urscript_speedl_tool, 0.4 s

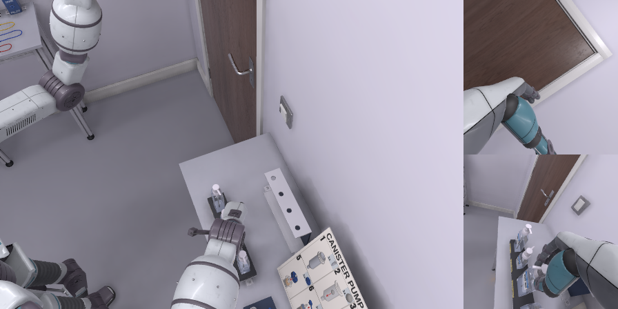R -58 1280 487, -3 100 -4, 29 5 96, 19, tips 20 38 153, 34 77 154, 8 77 154. L -186 688 975, 86 0 -52, -52 2 -85, 119, tips 21 14 152, 30 -130 154, 6 -130 154. Camera 1458, -4 86 51, 100 5 0

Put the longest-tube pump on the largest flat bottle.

speedl(in_tool([0.001, 0.001, 0.000, 0.00, 0.05, 1.18]), a=5) # right
rq_move(247) # right
set_thumb([0.000, 0.000, 0.000]) # right
set_index([0.000, 0.000, 0.000]) # right
set_middle([0.000, 0.000, 0.000]) # right
speedl(in_tool([0.000, 0.000, 0.000, 0.00, 0.00, 0.00]), a=5) # left
rq_move(0) # left
set_thumb([0.000, 0.000, 0.000]) # left
set_index([0.000, 0.000, 0.000]) # left
set_middle([0.000, 0.000, 0.000]) # left
